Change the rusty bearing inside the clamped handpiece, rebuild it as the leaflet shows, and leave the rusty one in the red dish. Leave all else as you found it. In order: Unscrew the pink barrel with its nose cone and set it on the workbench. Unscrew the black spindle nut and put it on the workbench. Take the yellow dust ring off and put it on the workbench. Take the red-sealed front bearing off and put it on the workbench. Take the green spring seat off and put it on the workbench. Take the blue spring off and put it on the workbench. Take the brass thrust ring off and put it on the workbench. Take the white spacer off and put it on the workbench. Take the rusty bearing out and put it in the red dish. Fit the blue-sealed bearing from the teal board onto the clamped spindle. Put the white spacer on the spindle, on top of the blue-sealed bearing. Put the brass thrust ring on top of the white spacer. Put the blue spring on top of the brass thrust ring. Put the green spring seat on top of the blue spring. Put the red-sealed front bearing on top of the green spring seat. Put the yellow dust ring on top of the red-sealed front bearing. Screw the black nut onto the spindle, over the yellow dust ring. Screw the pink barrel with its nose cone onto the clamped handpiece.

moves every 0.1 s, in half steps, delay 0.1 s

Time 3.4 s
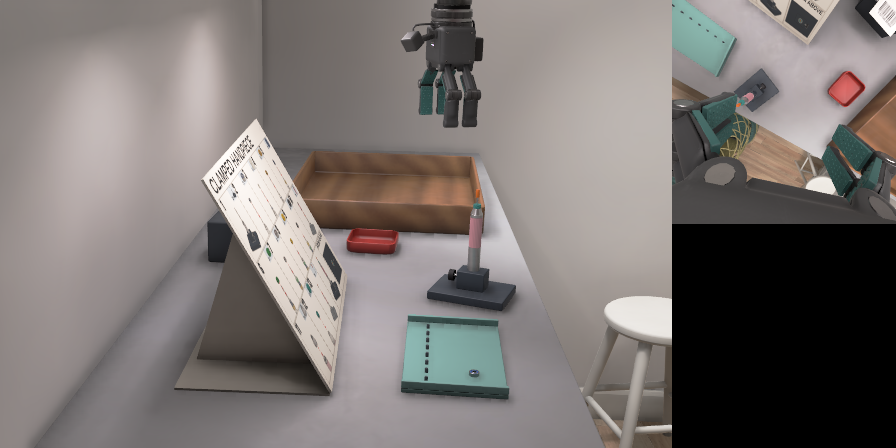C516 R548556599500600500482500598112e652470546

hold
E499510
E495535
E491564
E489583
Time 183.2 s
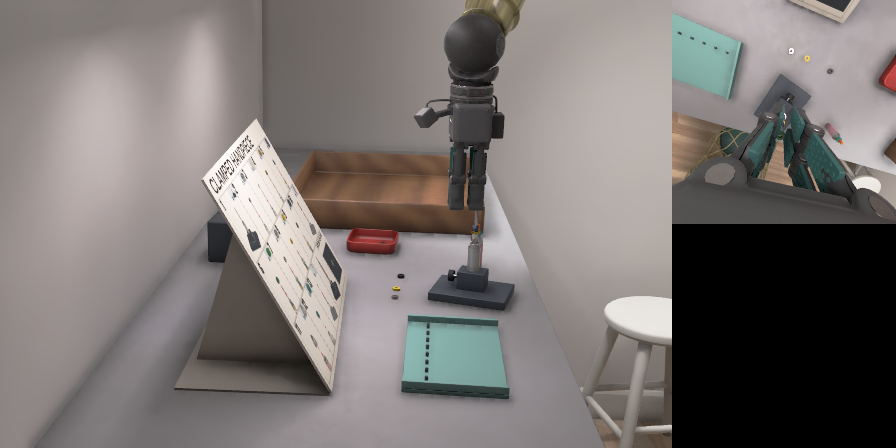C516 R554582578500600500505500600012e614458658

hold
R500500500
R500502500
hold
hold
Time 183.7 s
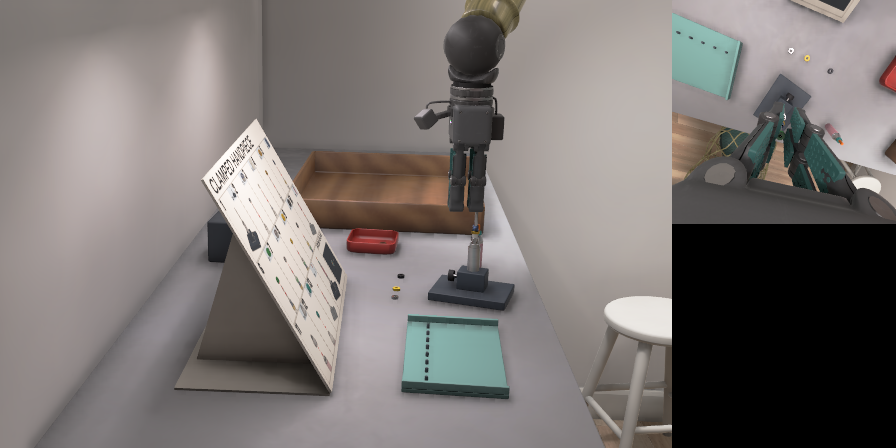C516 R554583578500600500505500600012e614458658

hold
R502514499e494508500
R502528499e486512496
R500530500e486510494
R499522498e488508495
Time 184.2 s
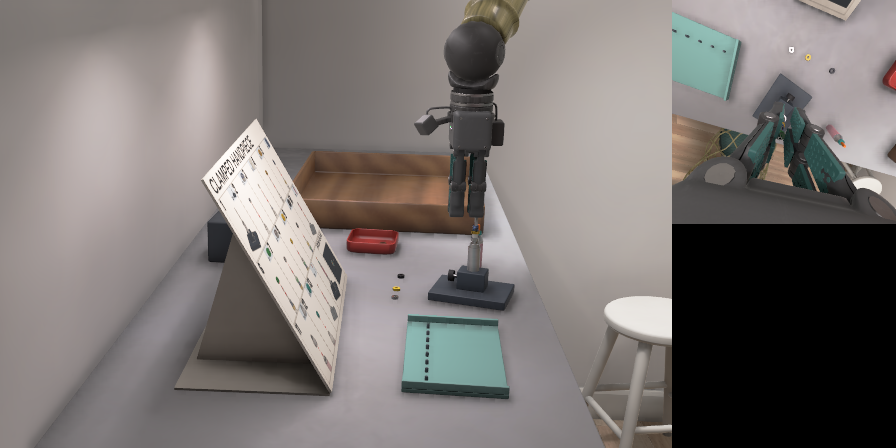C516 R554586578500600500505500600012e612459658

R502510499
R502502499
hold
hold
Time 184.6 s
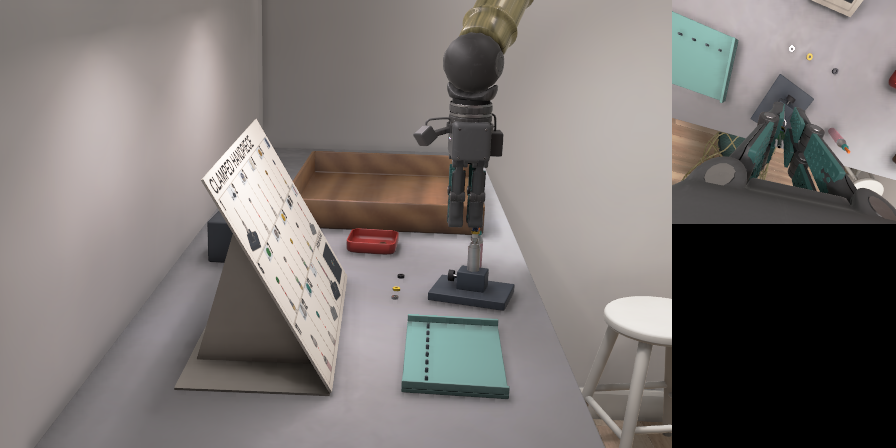C516 R554589578500600500505500600012e611461657

R500500500500500500511
hold
hold
hold
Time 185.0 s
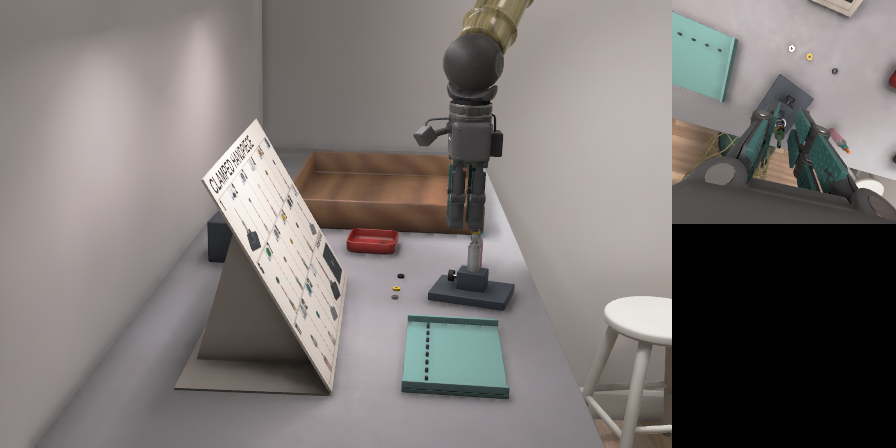C516 R554589578500600500505500600023e611461657

R501492497
R501480497
R502466499
R500456500e520488510
R484458497e512492505
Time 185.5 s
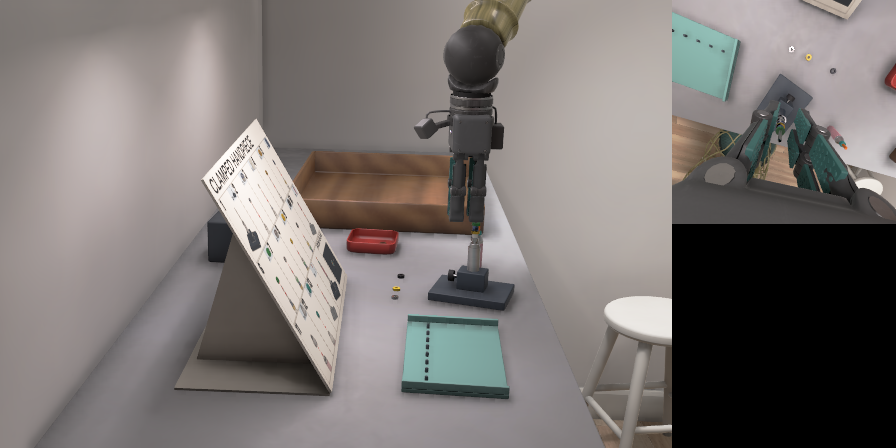C516 R554586578500600500505500600023e613459658

R459468496e493498490
R433482494e474504477
R413496492e459512469
R412518492e449522464
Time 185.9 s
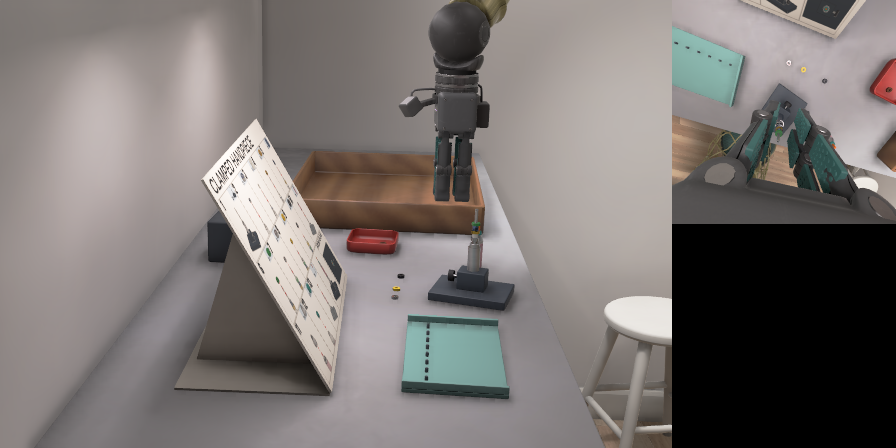C516 R546578577500600500505500600023e612458656

R420542494e444530463
R436564495e445536465
R455580496e449540470
R472588498e454542475
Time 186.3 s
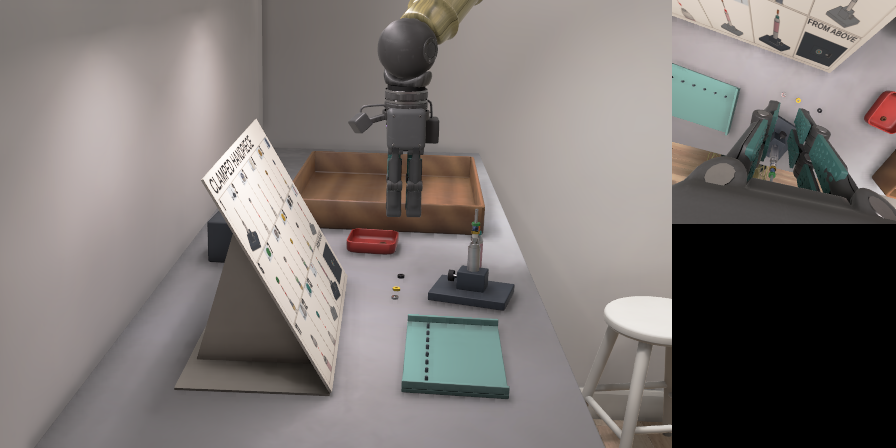C516 R529586576501600500505500600023e600465648

R483590499e459540477
R491582499e465536482
R497570499e472532486
R502552499e480524490
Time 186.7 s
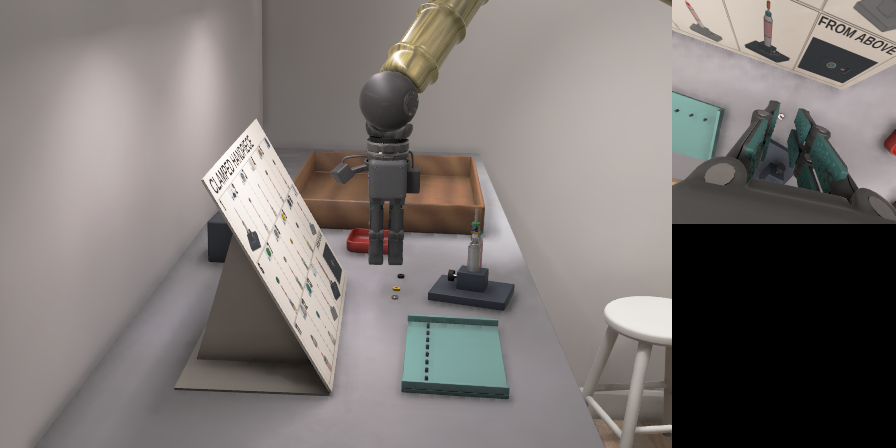C516 R524603576501600500505500600023e590473643

R502536499e487516493
R502520499e492510496
R500510500
R500504500
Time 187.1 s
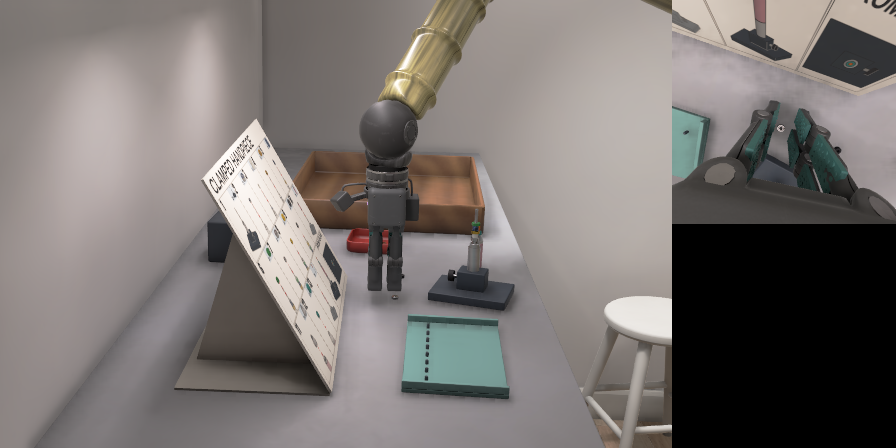C516 R524614576500600500505500600023e587478641

hold
hold
hold
R502508499
